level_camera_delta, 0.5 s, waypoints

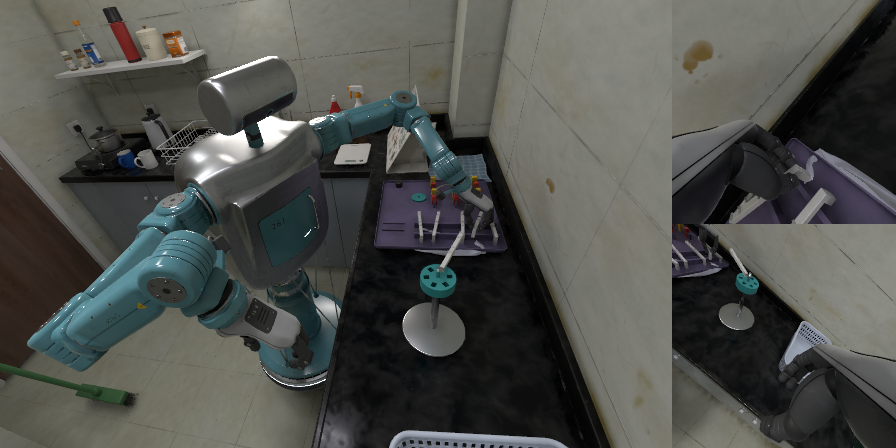R -162 454 259, -24 97 9, 95 26 -20, 52, tips 15 14 124, 21 80 125, 4 80 125. L 354 688 766, -1 100 -3, -90 1 43, 5, tips 15 -37 124, 25 -57 126, 7 -58 126. Base. Camera 766, -9 62 78, 99 14 0

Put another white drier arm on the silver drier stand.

R500500500500500500501t500500500i500500500m500500500 L478338462502550500495t502489497i498507498m499505498 B500500500
